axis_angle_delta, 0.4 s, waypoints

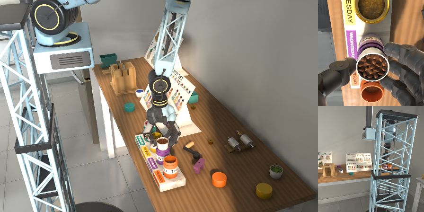R 409 -178 146, 2 1 -100, 100 5 2, 47, tips 0 -34 175, 30 27 177, 0 36 179, -30 27 177. Base. Camera 157 -1294 969, 18 85 -50, 97 -23 -3

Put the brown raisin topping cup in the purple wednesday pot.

position: 0.0 -0.1 -1.7; rotation: -0.54 -0.84 0.10 0.1; gripper: 3.2; thumb: 0.0 0.7 -0.2; index: 0.0 0.0 -0.1; middle: 0.0 -1.3 -0.3; ring: 0.0 -0.1 0.0
base: 0.0 0.0 0.0
